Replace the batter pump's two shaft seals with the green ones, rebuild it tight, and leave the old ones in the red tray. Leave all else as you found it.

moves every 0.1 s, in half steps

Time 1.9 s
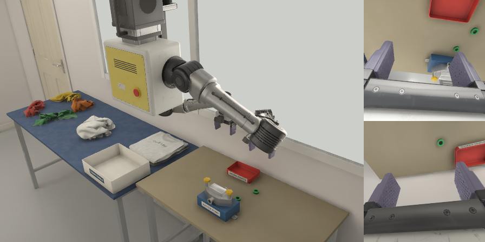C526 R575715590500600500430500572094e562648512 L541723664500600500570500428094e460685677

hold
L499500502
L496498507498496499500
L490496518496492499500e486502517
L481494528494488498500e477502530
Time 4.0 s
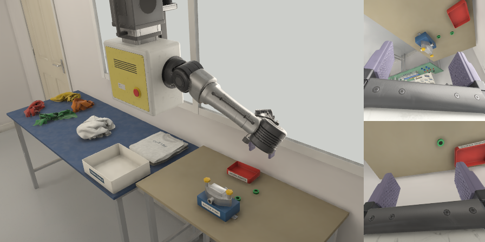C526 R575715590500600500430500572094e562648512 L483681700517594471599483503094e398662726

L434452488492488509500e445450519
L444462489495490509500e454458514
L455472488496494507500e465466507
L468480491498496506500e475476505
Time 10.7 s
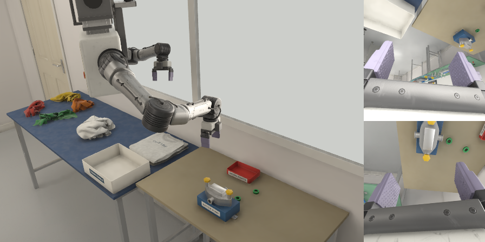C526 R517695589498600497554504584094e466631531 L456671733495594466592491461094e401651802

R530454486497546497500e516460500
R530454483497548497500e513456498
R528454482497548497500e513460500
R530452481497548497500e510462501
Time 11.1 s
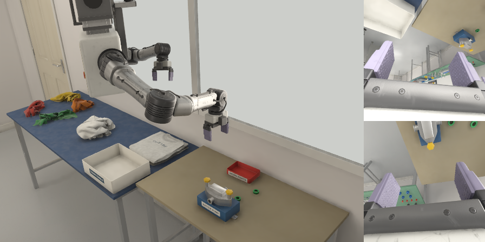C526 R523686586499600495579504561094e469623530 L456671733495594466592491461094e401651802

R527452478498548499500e507458498
R524452478500550497500e503460497
R521454476500548497500e500460494
R519454477500548497500e498466496
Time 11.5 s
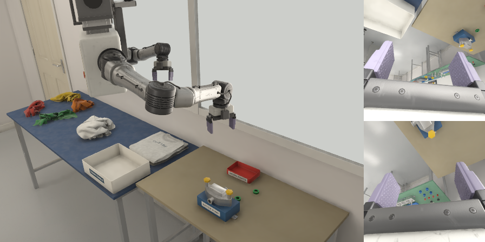C526 R528677582499600495594503534094e469614530 L456671733495594466592491461094e401651802

R517456477500546497500e497468495
R514456478501544498500e495468493
R514460478501542498500e494470495 Le499500502
R511462478501540498500e493474496
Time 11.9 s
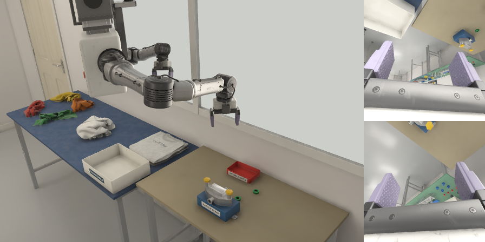C526 R531667577499600496600501499094e468608529 L456671733495594466592491461094e401651802

R508464481501538498500e491476495
R507468482501536498500e491478495 Le500496500
R507470482501532498500e493484496
R506472484503528497500e493486496
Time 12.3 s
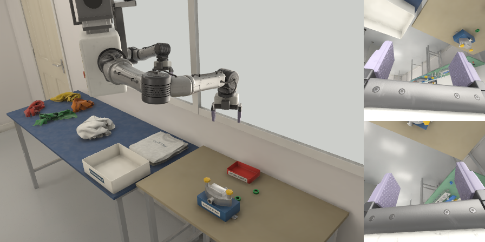C526 R533661573499600498597500475094e467604528 L456671733495594466592491461094e400650802

R503476487504524498500e493486496
R503480490503522500500e494486498
R502486491503518500500e494490498
R502488491501514498500
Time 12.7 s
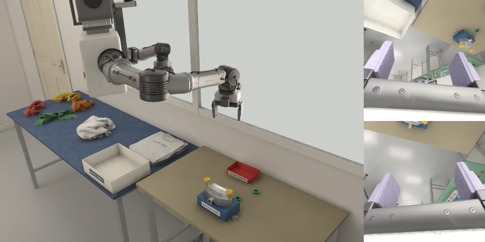C526 R533657571500600500592500461094e465601527 L456671733495594466592491461094e401651802

R501490496500510500500
R500494497
hold
hold
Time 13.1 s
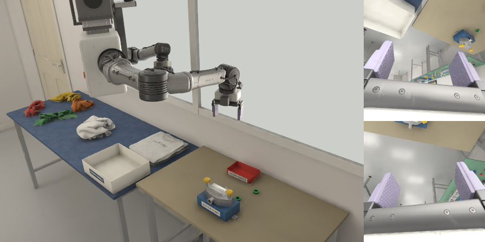C526 R533656570500600500591500458094e464601527 L456671733495594466592491461094e401651802

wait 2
R500504500 L500504500
R500512500e500508500 L500510500e500514497
R500520500e500518500 L500520500e501524498
R500528500e500530500 L500528500e502532501
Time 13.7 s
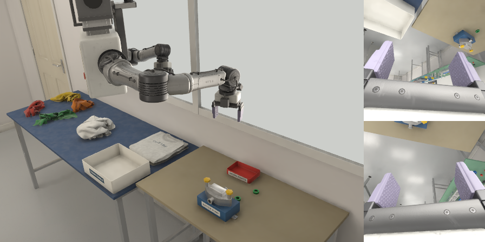C526 R533658570500600500591500458094e465602527 L456673733495594466592491461094e401653802

R502534501e500538500 L500536500e502536501
R502544501e500544500 L500544500e500542500
R500552500e500546500 L500552500e497546500
R500558500e500548500 L500556500e496550499
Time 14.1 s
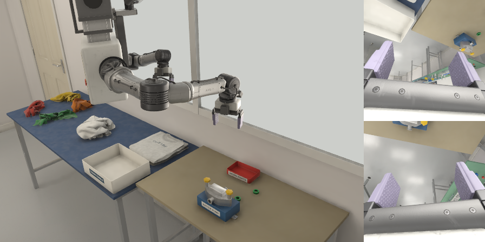C526 R533665570500600500591500458094e465611527 L456681733495594466592491461094e400661802

R500552500e500546500 L500552500e497548497
R500544500e498542499 L500544500e498544499
R500540500e498540499 L500540500e500540500
R500540500e498542499 L500540500e500540500
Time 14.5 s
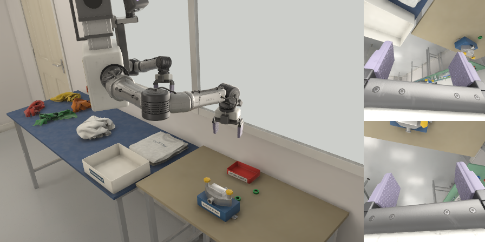C526 R533676570500600500591500458094e465620527 L456691733495594466592491461094e400671802

R500538500e498540499 L500538500e500538500
R500538500e498538499 L500538500e500538500
R500540500e498538499 L500540500e500540500
R500540500e498540499 L500540500e500540500
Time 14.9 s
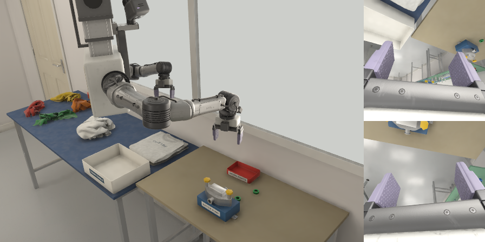C526 R533685570500600500591500458094e465628527 L456700733495594466592491461094e400679802

R500536500e498538499 L500536500e502538501
R500540500e498540499 L500540500e500540500
R500538500e498540499 L500538500e500540500
R500538500e498538499 L500538500e500540500
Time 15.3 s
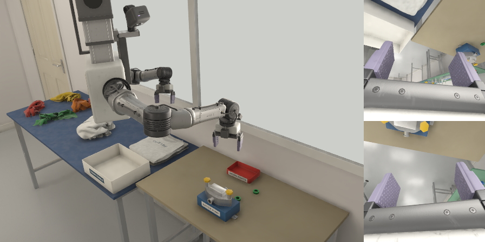C526 R533693570500600500591500458094e465636527 L456708733495594466592491461094e400687802

R500538500e498538499 L500538500e502538501
R500544500e500542500 L500544500e499542502
R500544500e500544500 L500542500e500542500
R500542500e500542500 L500540500e500542500
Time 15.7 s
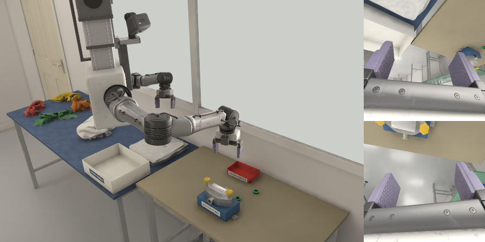C526 R533702570500600500591500458094e465645527 L456717733495594466592491461094e400695802

R500538500e498540499 L500538500e500542500
R500540500e498540499 L500542500e500542500
R500542500e500542500 L500544500e500542500
R500544500e500542500 L500544500e500542500
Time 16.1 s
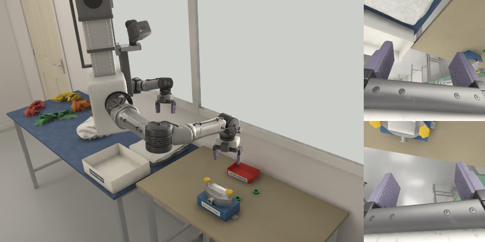C526 R533710570500600500591500458094e465653527 L456725733495594466592491461094e400704802

R500542500e500542500 L500540500e500542500
R500540500e498540499 L500538500e500540500
R500538500e498540499 L500538500e500540500
R500540500e498540499 L500540500e500540500
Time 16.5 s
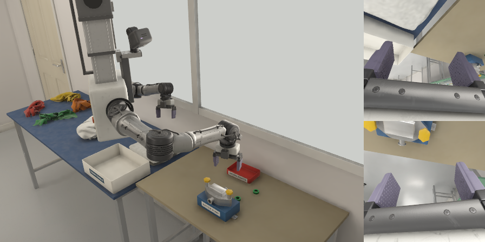C526 R533718570500600500591500458094e465662527 L456733733495594466592491461094e400712802

R500540500e500540500 L500542500e500540500
R500540500e500540500 L500542500e500540500
R500538500e498540499 L500538500e502540501
R500534500e498540499 L500532500e503540503
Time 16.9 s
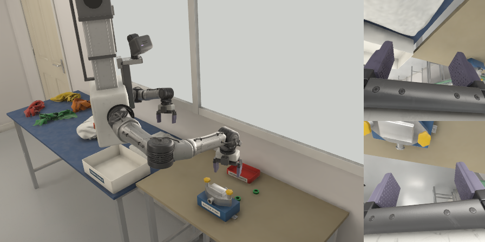C526 R533726570500600500591500458094e465670527 L456741733495594466592491461094e400721802

R500526500e498536499 L500524500e504534501
R500516500e498522499 L500516500e502522501
L500508500
hold
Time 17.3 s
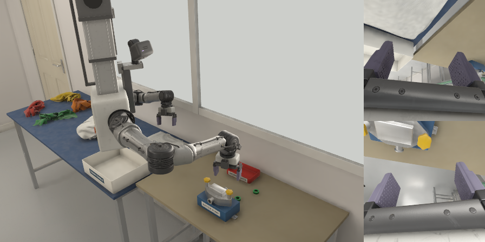C526 R533730570500600500591500458094e465675527 L456745733495594466592491461094e401726802

hold
hold
hold
R501512498500506500460
R501526498501512498460
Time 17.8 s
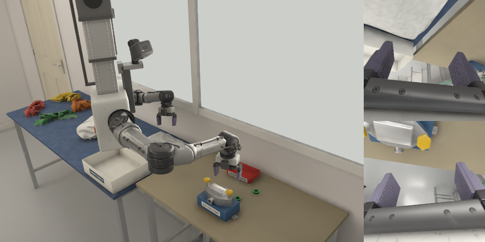C526 R533732570500600500590500455094e465675527 L456746733495594466592491461094e401725802

R501548498501520498460
R501560496500524500500
R501554496500522500500
R503538497500516500460
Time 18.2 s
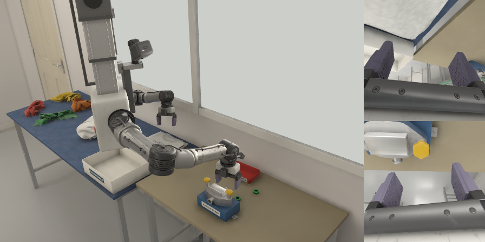C526 R534741569500600500583500444083e466677527 L456746733495594466592491461094e401726802

R501520498500508500461
hold
hold
hold
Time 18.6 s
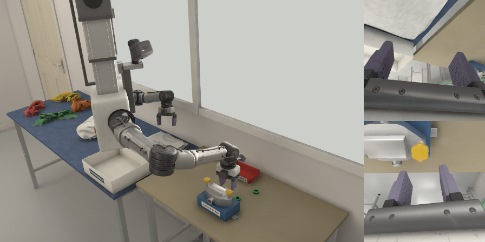C526 R534744569500600500581500441047e466678528 L456746733495594466592491461094e401726802

hold
hold
R502508504500498500500
R504520511
R507538519500496500500
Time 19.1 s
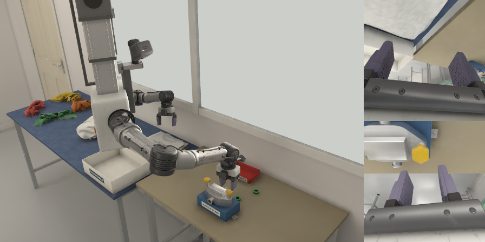C526 R534746570500600500581500442044e467678528 L456746733495594466592491461094e401726802

R509548523500494500500
R507548516
R505538510500498500500
R502530504e511500509
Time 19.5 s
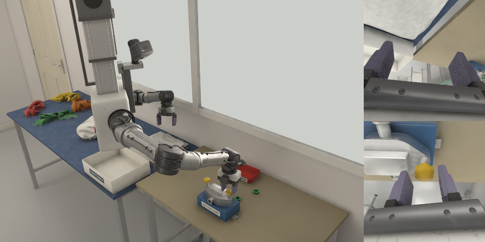C526 R536755573500600500583500444044e472680531 L456746733495594466592491461094e401726802

R500522503
R500512500
hold
hold
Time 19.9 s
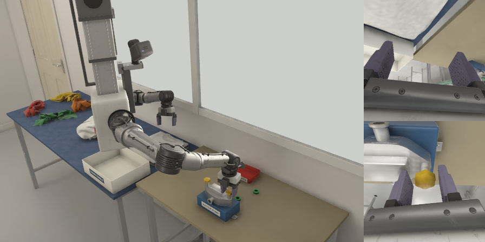C526 R536758574500600500583500444044e473680532 L456746733495594466592491461094e401726802

R500500500500500500476
hold
hold
hold
hold
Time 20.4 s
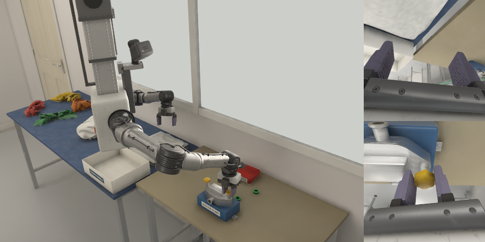C526 R536758574500600500583500444032e473680532 L456746733495594466592491461094e401726802

hold
hold
hold
R500498500500450500500
R500498500500400500500
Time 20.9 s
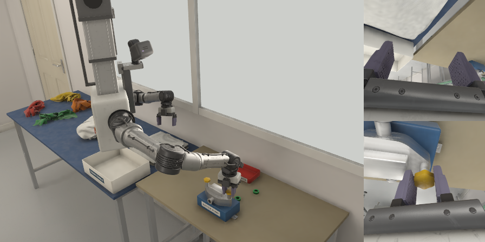C526 R536758574500600500593500464031e473680532 L456746733495594466592491461094e401726802

R500498500500376500500e502500501
R500498500500376500500
R500498500500376500500
R500498500500374500500e502500501
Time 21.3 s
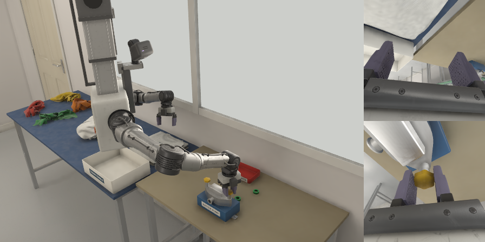C526 R536758574500600500592500539031e473681532 L456746733495594466592491461094e401726802

R500498500500374500500
R500498500500376500500
R500498500500376500500e500498500 Le500502500
R500498500500374500500
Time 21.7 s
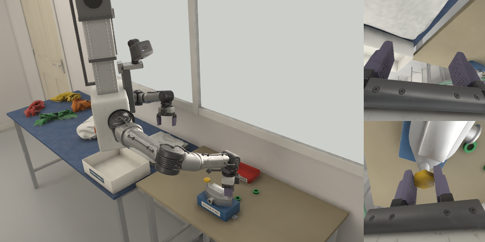C526 R536758574500600500518500598031e473681532 L456746733495594466592491461094e401726802

R500498500500374500500
R500498500500374500500e502500501
R500498500500374500500
R500498500500374500500
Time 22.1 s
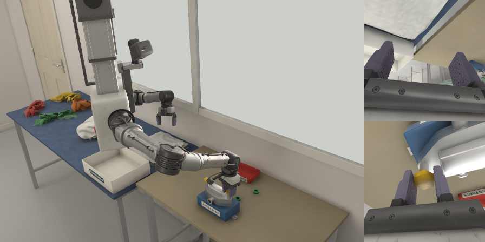C526 R536758574500600500443500582031e472680532 L456746733495594466592491461094e401725802

R500498500500376500500e500498500 Le502500501
R500498500500376500500
R500498503500374500500
R499498502500374500500e502500501
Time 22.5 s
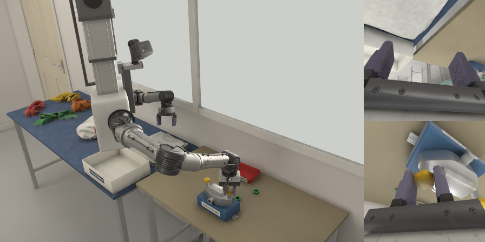C526 R536758574500600500400500497031e472681532 L456746733495594466592491461094e401725802

R499498502500374500500
R499498502500374500500
R499498502500374500500e500498500 Le500502500
R499498502500374500500
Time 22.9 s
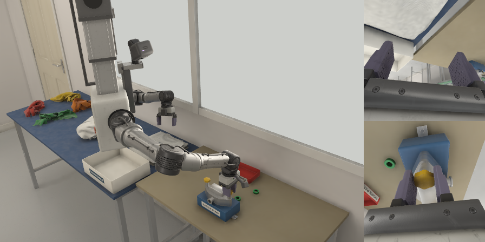C526 R536758574500600500431500428031e472681532 L456746733495594466592491461094e401725802

R499498502500374500500
R499498502500376500500e502500501
R499498502500376500500
R499498502500382500510
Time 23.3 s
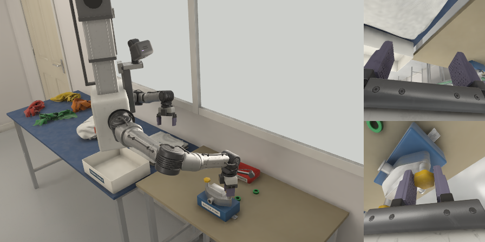C526 R536758574500600500523500403031e472681532 L456746733495594466592491461094e401725802

R499498502500424500509
R499500502500470500500
hold
hold
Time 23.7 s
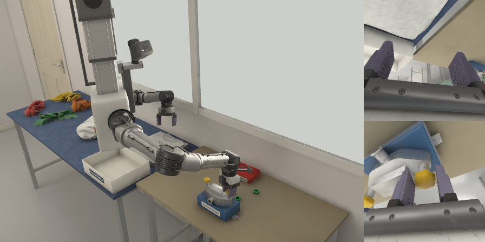C526 R536758574500600500545500410040e472681532 L456746733495594466592491461094e401725802

R500500500500500500500
hold
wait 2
R500500500500550500500e499492502
R498500499500600500500
